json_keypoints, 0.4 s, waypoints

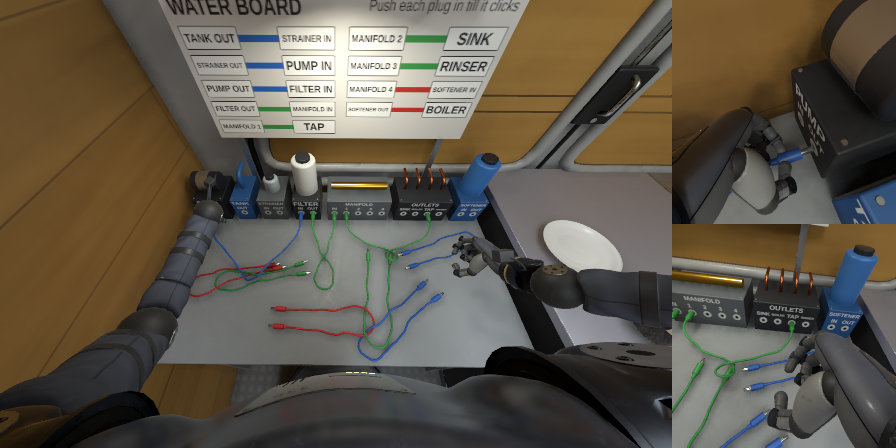R 360 -340 163, 18 46 -87, 93 -36 0, 14, tips 17 26 106, 17 67 107, 6 44 74, -10 40 66, -21 39 60. L 653 377 35, 44 -16 -89, -10 -99 13, 2, tips 17 -34 106, 18 -57 108, 6 -45 63, -10 -43 56, -22 -42 51. Base. Head -6 54. Camera 123 -8 703, 58 -6 -81, -10 -100 0
{"right": {"points": [338.6, -394.8, 267.5, 344.4, -333.7, 162.9, 376.3, -346.2, 163.0], "thumb": [16.7, 26.1, 106.2], "index": [17.5, 66.9, 107.2], "middle": [6.4, 43.7, 74.0], "ring": [-9.8, 40.1, 66.5], "little": [-21.4, 39.0, 60.0]}, "left": {"points": [600.5, 396.8, 141.5, 651.6, 366.1, 36.7, 653.8, 388.2, 33.7], "thumb": [16.8, -33.7, 106.3], "index": [18.3, -57.3, 108.3], "middle": [6.4, -45.0, 62.9], "ring": [-10.0, -43.0, 55.9], "little": [-21.7, -41.5, 50.7]}, "base": [0.0, 0.0, 0.000], "head": [-0.099, 0.948]}

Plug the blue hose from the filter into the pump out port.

{"right": {"points": [338.3, -394.7, 267.6, 344.0, -333.6, 163.1, 375.9, -346.1, 163.2], "index": [17.3, 66.3, 107.3], "middle": [5.6, 43.8, 74.2], "ring": [-9.8, 40.1, 66.6], "little": [-21.0, 38.3, 59.5]}, "left": {"points": [605.0, 397.3, 142.8, 656.2, 367.7, 37.9, 658.2, 387.4, 35.3], "thumb": [17.8, -39.7, 103.3], "index": [19.3, -50.3, 104.3], "middle": [6.4, -45.0, 61.9], "ring": [-10.1, -43.2, 55.7], "little": [-21.3, -41.5, 50.7]}}
